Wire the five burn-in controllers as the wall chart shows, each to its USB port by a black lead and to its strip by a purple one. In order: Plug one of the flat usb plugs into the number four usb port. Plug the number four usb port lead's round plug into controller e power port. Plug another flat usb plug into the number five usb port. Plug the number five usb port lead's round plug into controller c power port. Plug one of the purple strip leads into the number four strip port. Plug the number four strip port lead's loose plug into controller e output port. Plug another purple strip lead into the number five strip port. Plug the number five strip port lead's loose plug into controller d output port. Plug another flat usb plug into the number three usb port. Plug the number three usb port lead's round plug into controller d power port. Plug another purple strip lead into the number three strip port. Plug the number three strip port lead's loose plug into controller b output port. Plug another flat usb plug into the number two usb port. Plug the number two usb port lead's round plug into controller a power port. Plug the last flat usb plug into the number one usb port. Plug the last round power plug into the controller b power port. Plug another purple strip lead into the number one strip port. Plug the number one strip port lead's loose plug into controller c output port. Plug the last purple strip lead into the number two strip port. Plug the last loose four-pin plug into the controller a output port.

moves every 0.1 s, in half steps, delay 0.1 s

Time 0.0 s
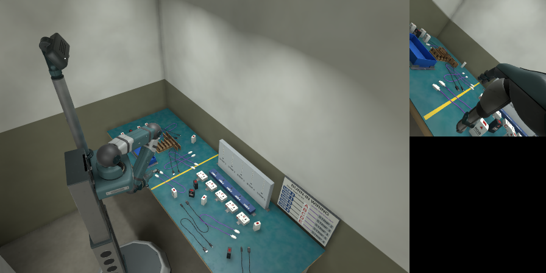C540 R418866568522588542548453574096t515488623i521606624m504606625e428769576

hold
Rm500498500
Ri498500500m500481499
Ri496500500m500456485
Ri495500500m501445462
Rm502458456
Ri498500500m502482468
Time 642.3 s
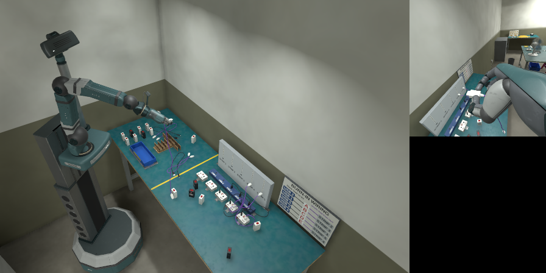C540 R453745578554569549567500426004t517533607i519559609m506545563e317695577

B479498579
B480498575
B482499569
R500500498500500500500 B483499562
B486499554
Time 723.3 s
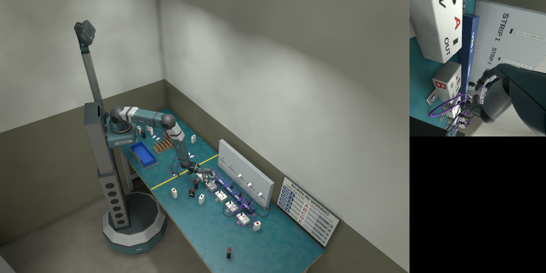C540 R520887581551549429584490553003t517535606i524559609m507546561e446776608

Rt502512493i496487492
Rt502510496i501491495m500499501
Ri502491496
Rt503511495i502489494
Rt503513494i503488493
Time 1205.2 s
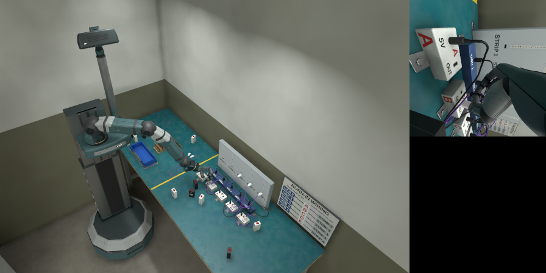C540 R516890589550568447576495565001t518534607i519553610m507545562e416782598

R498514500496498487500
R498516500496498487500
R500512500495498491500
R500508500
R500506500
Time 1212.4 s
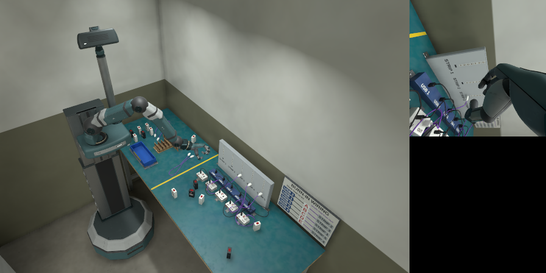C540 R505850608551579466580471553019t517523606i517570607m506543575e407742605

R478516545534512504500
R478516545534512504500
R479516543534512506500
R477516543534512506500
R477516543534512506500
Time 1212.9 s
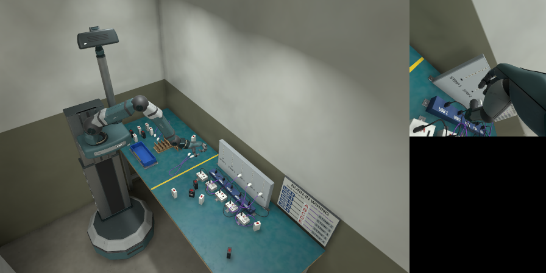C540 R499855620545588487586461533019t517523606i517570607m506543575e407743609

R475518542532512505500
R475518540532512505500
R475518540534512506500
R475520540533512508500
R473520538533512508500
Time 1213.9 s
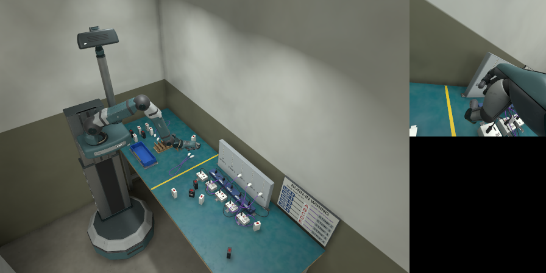C540 R485865642536588532593465489019t517523606i517570607m506543575e408748618

R470518534531512509500
R468522533531512509500
R468522533533512509500
R468520535533512511500
R468520533533512511500
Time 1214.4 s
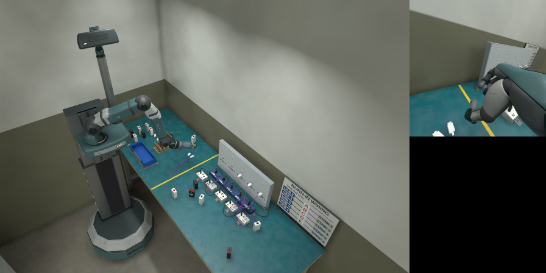C540 R477870652534578552593479470019t517523606i517570607m506543575e408752623

R467522531531512511500
R469524529529512511500
R471530528527510510500
R476540522521508508500
R483552515515506507500
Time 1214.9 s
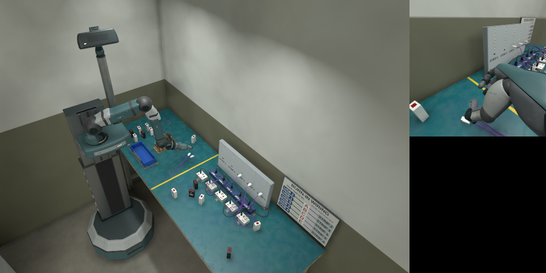C540 R470877659533567567591497458019t517523606i517570607m506543575e409759628

R491564507
R495572503504502501500
R498568500
R500558500
R500542498
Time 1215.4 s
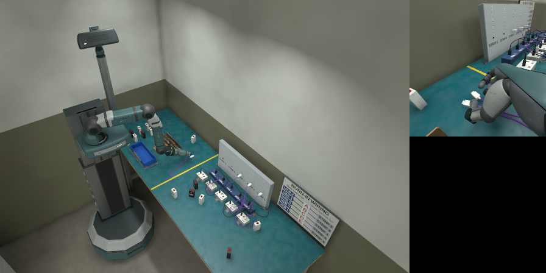C540 R469894661533564569590500457019t517523606i517570607m506543575e411776630

R498526498
R500512498
hold
hold
hold
R504504501
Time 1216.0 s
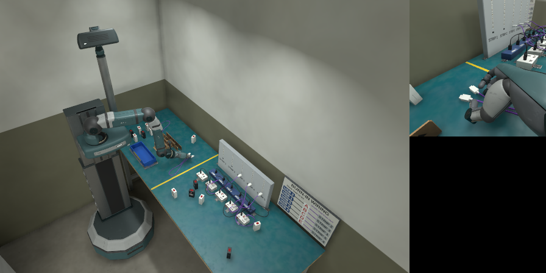C540 R469897661533564569590500457019t517523606i517570607m506543575e411779630

R508512501
R512520502
R516528503
R513528504
R506526501
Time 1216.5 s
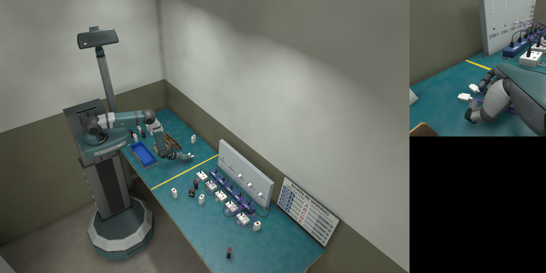C540 R472903662533564569590500457019t517523606i517570607m506543575e411785630

R504518503
R505512507500498500500
R506508515
R509506520500496500500m500501500
R510506524
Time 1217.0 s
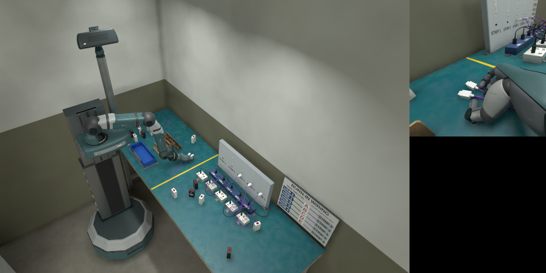C540 R473905664533564569591499458019t517523606i517570607m506543574e410789630

R510504526
R506504523502498502500
R503506517500498502500
Rm500500502
Ri500500501
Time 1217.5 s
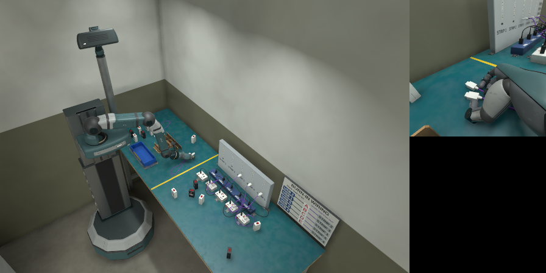C540 R475905667531565569591499460019t517523606i517570607m506544573e410789632

R501504508502500500500
hold
hold
hold
Rt500505500i500495500
Rm500500501
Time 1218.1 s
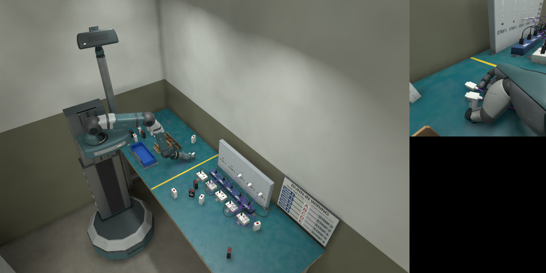C540 R475905667531564570591499459018t517523606i517570608m506543574e410789632

Ri501495500
Ri501495500
Rt500502500i501495500
Rt500498500i500499499m500501500
Rt500502499i500496498m500500499
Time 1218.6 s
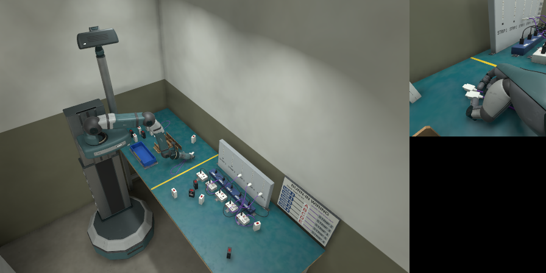C540 R475905667531564570591499460011t517528606i518563608m506543574e410789632

Rt500505498i501494497m500500497
Rt500506498i501493498m500500497
Rm500500497
Rt501505499i501496499m500500497
Ri501496499m500500497
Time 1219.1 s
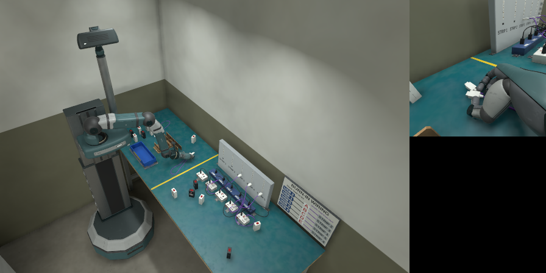C540 R475905668531564570592499460007t517530606i518559606m506544571e410790632

Rt500505499m500500497
Rt500505498i500495499m500500497
R498504502m500500497
Rt500505497i501494498m500500497
Rm500500497
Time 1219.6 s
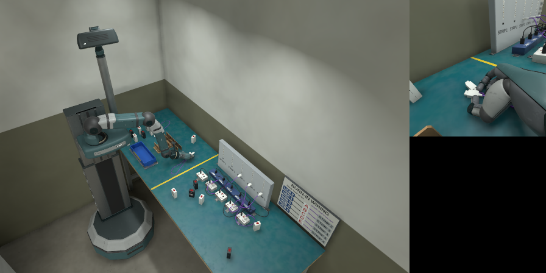C540 R475905668531564570591499460005t518532606i518560607m506544567e410790632

Rm501500497
hold
hold
hold
hold
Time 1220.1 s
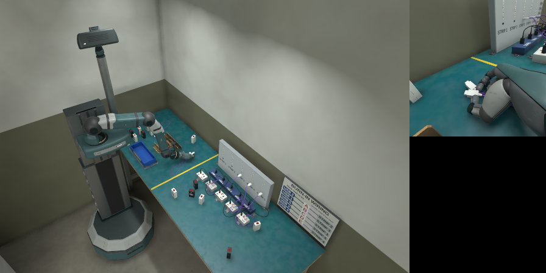C540 R475906668531564570591499460005t519532606i519560607m507544564e410790632

hold
R498500502
R498496502
hold
Rt499504498i500494498m500501499
Rt499502499i500496499m500501500
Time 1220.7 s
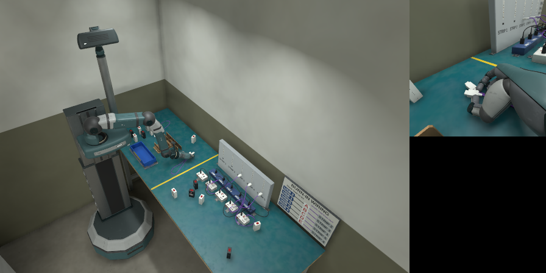C540 R475905668531564570591500460005t519532606i519560608m507544563e410789632

Rm500500502
hold
Rm500499503
hold
R502500502
hold
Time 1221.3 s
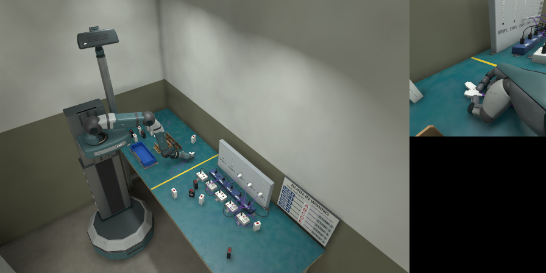C540 R475905668531564570591500460005t518532607i518560608m507544566e410789632

hold
hold
R498492500t500503498i501495498m500500501
R498484500t500508496i501491496
R500478500t501512493i502487493m500500499
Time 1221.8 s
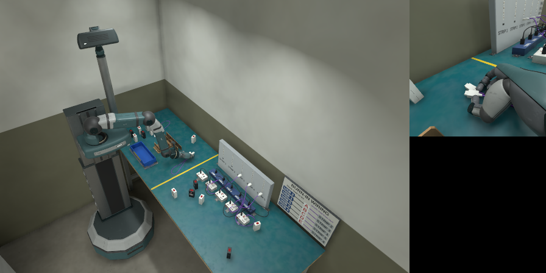C540 R475903668531564570592500460005t518532607i518559608m507544567e410787632

R500476500t501513493i502486493m500500498
R500476500t501514493m500500497
R498482500
Rm500501498
Ri503487492
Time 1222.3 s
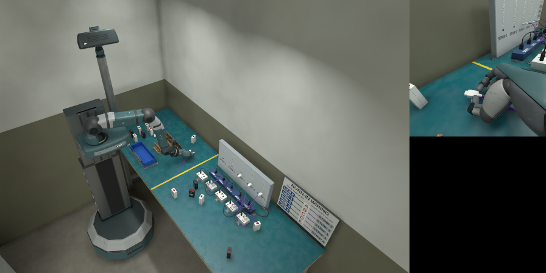C540 R475899668531564570591500460004t518532607i518559608m507544564e410782632

R500500502
hold
hold
hold
R500506500t501511494i499490494
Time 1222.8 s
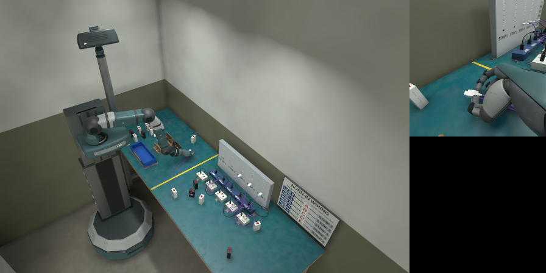C540 R475899668531564570592500460004t518533607i522558608m507545563e410782632

R500512500t501508495i498491495
R500518500t501507496i499493496
R500522500t501506497i500494497
R500524500t500505497
R498522500t500504497i500495497
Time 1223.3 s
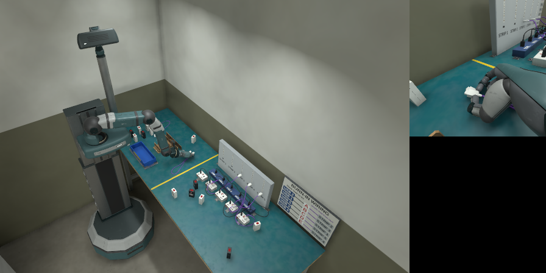C540 R475903668531564570592500460005t519532607i519559608m507545563e410786632

R500516498i500495498
R500512498t499504498i501495498
Rm500500501
Ri501495498
Rt500506497i501494498
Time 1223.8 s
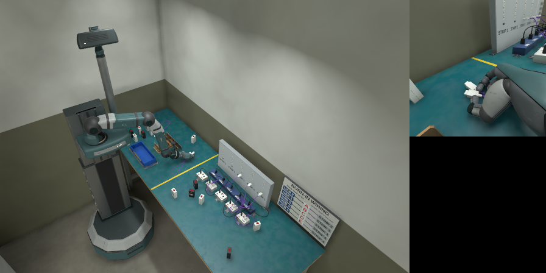C540 R475905668531564570592499460005t518532607i519558607m507545564e409790632

Rm500500499
hold
Rt499505497i500497498m500499502
Rt499501498i499502500m499500506
Rt499498499i499505500m499498508
Ri499506501m500499508
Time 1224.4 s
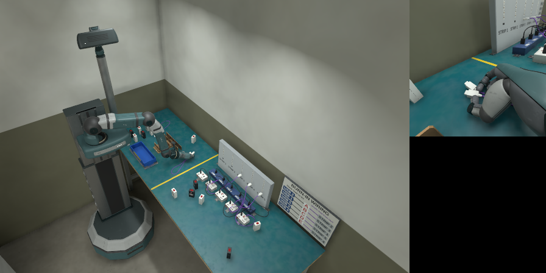C540 R475905668531564570592499460005t518532607i519559607m506544567e409790632

Rm500500506
Ri498506502m500500504
Ri498506502m500501504
Rm500501505
R500506500i499506503
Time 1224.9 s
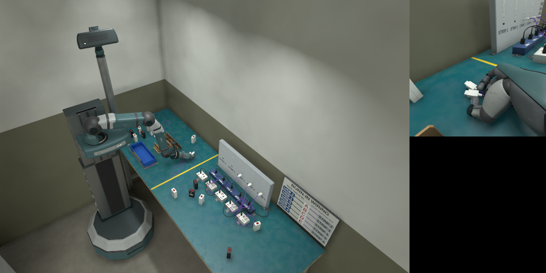C540 R475905668531564570592499460008t518530606i518562606m506543573e410790632

Rm499502504
Ri498506503
hold
Rm500502502
R500506502t499497500i497510502m500502502
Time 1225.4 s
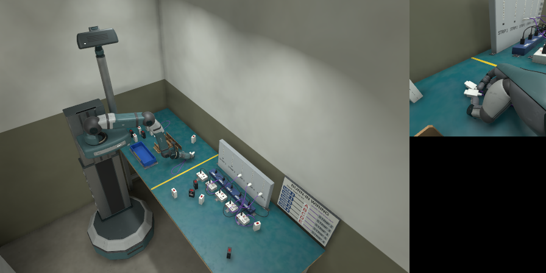C540 R475905668531564570592499460009t518530606i518563607m506543575e410790632

R500504502t499494500i497514502
R500502502i497515502
R502496502i497513502m500501501
R501490504
R498488498m500500499
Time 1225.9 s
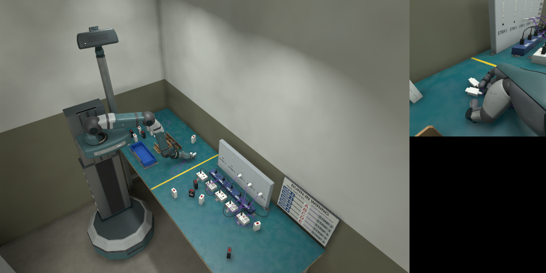C540 R475904668531564570591500460022t517524606i516576609m506545577e410788632

R494488489500502500500i499499500m500499498
R492492476500504500500i501493499
R493496468500506500500i501491499
R494506473
R497512483
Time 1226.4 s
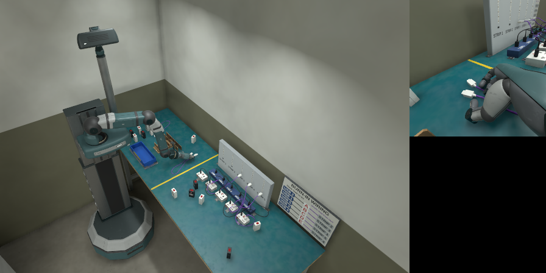C540 R474902663533564569590500457020t517523606i516573608m506544575e411785630

R499516496i500499499
R504516503
R506512511
R507506517500498500500
R510506524i500501501
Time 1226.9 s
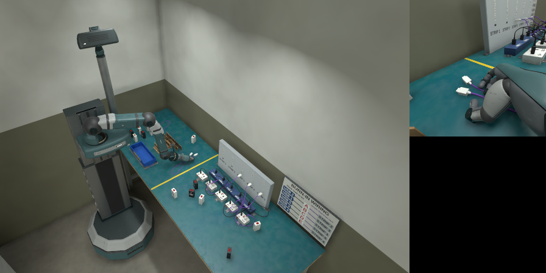C540 R474905662533564569590500457018t517524606i517569607m506543574e410789630

R510506528500496500500
R510504528i500501502
R510504528502496502500
R508506524
R505506517500498500500i499502502
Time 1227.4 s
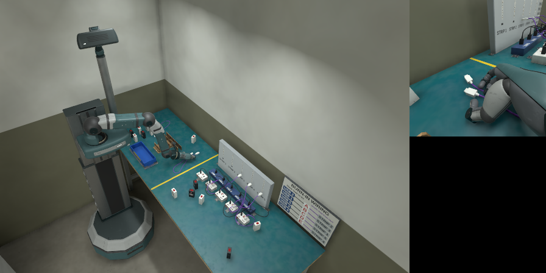C540 R477905668531564570591500459018t517524606i517569607m506544574e410790632

R502506512
Ri499503502m500500501
hold
Rm501500502
Ri499503502
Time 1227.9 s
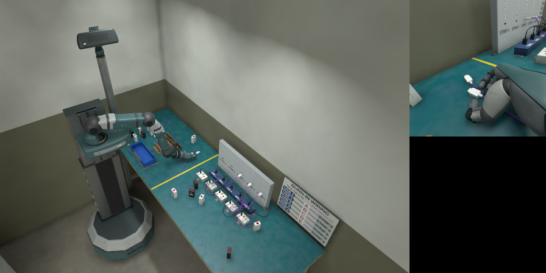C540 R478905669531564570592499460018t517524606i517569607m506543574e409790632

R499500506
R499494506i499503502
R499492506i499503502
R499492504i500499499m499500500
R502494502m499500499
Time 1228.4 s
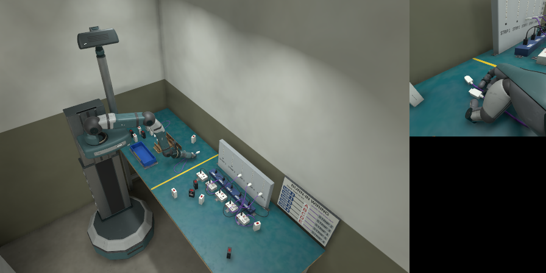C540 R477904670531564570592500460019t517524606i516572609m507543576e409789632

R503498505
R503504505
R502508502
R500510500500500500500
R500510500i500499500
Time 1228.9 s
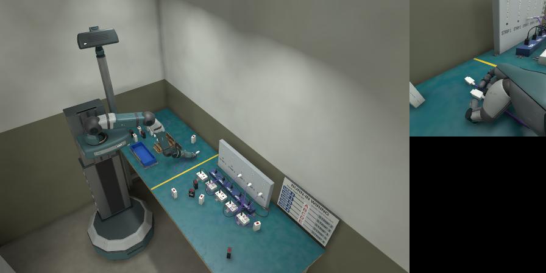C540 R478905670531564570592500460019t517524606i517571608m506543575e409790633

hold
R498508502
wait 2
Rt500505500i500496501
hold
Rt501504500i500500501
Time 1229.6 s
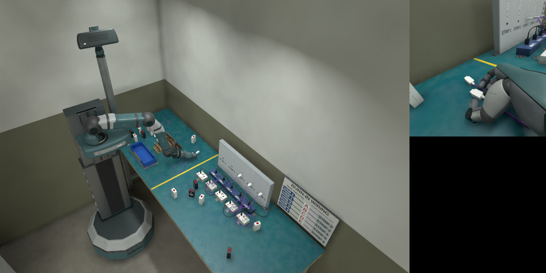C540 R479905670531564570592499460015t517526606i517569608m506543574e409791632

Rt501502500i500501500
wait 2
Rt500499499i500498500m500500499
Rt500499500m501500500
Rt500503500i500496501m501500500
Ri499500500m500500501
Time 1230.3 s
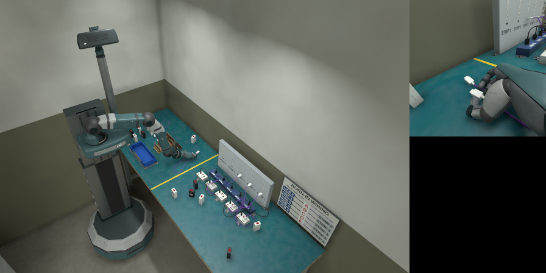C540 R479905670531564570592499460012t518529606i518568607m507544574e409791632

hold
Rt500502500
Ri500501501
Rt500497500i500500501
Rt500499499i500498500m500500499
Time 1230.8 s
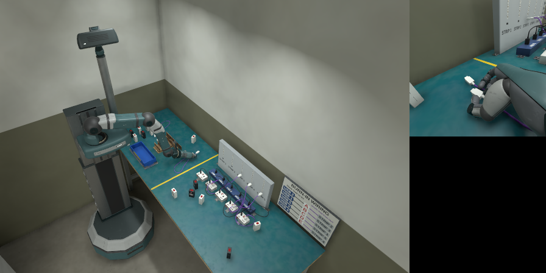C540 R479905670531564570592499460011t518531606i518569607m506544575e409791632

Rt500501498i500495499m500500497
Rt500504498i500494499
Rm500500497
Rt500501501i500502501m500500502
Rt500496502i500501501
Rt500498501i500498501m500500502
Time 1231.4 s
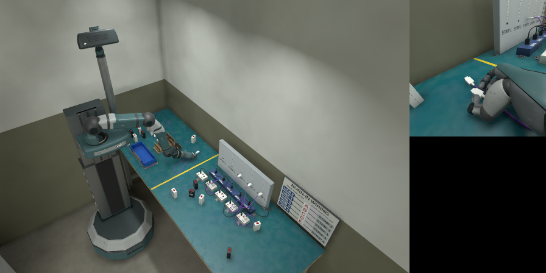C540 R479905670531564570592499460007t518533605i518567606m506544572e409791632

Rt500501499i500496499m500500497
Rt500504498i500494499
Rm500500497
Rt500501501i500502501m500500503
Rt500499501i500500501
